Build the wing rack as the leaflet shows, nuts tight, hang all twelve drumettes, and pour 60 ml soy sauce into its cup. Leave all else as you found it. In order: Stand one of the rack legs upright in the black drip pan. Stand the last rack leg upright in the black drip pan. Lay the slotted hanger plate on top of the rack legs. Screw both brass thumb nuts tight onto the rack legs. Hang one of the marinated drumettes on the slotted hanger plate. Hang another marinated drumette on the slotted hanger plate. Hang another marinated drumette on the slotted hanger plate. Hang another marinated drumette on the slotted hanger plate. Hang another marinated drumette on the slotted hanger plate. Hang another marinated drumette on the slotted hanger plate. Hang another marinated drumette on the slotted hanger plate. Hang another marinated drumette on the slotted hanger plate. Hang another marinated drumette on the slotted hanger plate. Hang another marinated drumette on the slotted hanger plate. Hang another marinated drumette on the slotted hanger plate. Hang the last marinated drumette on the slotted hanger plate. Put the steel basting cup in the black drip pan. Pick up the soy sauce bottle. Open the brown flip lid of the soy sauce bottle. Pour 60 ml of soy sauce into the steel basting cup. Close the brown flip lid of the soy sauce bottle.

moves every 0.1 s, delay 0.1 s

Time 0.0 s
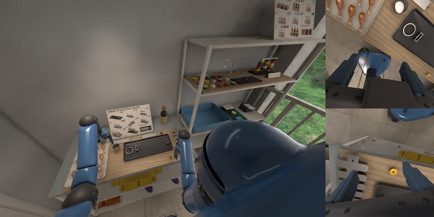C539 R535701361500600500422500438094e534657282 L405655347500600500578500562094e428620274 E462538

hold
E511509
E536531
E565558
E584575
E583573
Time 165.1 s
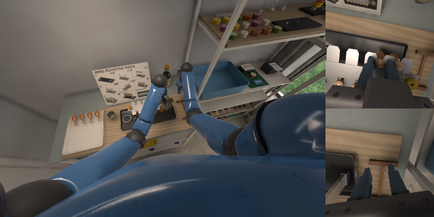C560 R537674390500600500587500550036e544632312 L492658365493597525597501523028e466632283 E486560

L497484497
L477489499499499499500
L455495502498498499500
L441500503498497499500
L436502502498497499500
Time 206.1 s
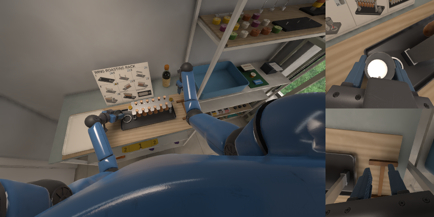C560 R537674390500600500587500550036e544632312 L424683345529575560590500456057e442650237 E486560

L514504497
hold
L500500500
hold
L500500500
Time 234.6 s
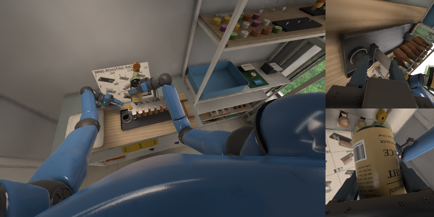C560 R457634368416551518459461417080e534642293 L427671360578562493562423511032e415620293 E486560

R536515551516500496500 L544459534535511498468
R535522549515500496500 L545456529535512497500
R534526547514500497500 L546455525536512497500
R533530545514500497500 L547454521537512497500
R532532542513500496500 L548453518537513497500
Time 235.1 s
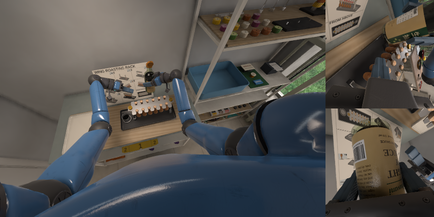C560 R475647395419549531459488410080e539639301 L452647376582555516554435447000e426626291 E486560

R526527532510501497500 L548452516536513497500
R518519521506501498500 L548451513536512497500
R509508509503500499500 L548450510536511497500
R503500501 L546452508534511498500
L536461505526509498500
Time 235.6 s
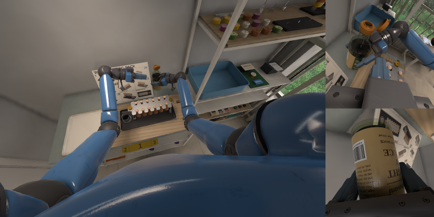C560 R483657406420549536458499409080e541636305 L478621384589537527535485407000e436626293 E486560

L524472503517506498500
L512486501509503499500
hold
hold
R501497499501500500500
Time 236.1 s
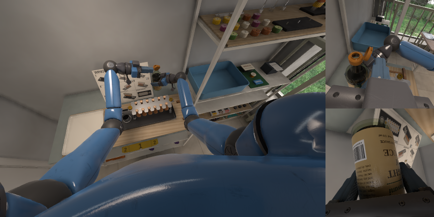C560 R483657405420549536458499409080e541637305 L485614385591531528529500404000e438625294 E486560

hold
hold
hold
L500499499
R500497498
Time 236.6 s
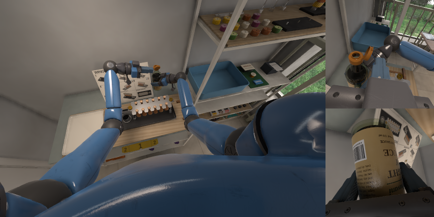C560 R483657406420548537458500409080e541637305 L484614385591531528529500404000e438625294 E486560

R499496498
hold
hold
hold
L514500503
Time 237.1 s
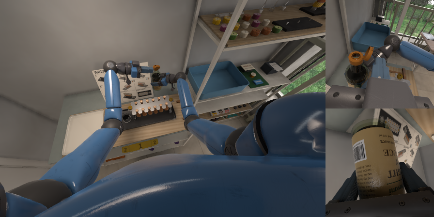C560 R483657405420548536458500409080e541637305 L484614385591531528529500404000e438625295 E486560

L527500507501499501500
L526497512
L517494515
L505491518500500500500
L496491521
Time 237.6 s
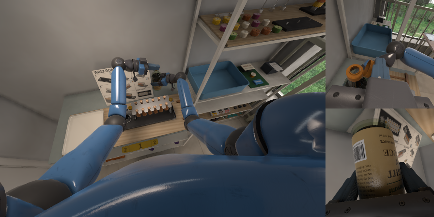C560 R483657405420548536458499409080e541637305 L494612393591531528530501404000e442620300 E486560

L492496522
L492503521
L494508516
L497509510
L499506504
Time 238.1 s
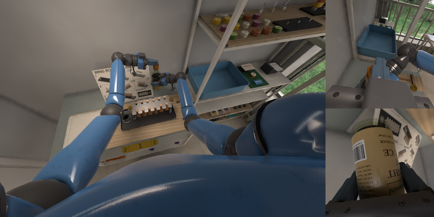C560 R483657405421548536458500409080e541637305 L491615403591531528529500404000e441610307 E486560

R501497498
L499499498
hold
hold
hold
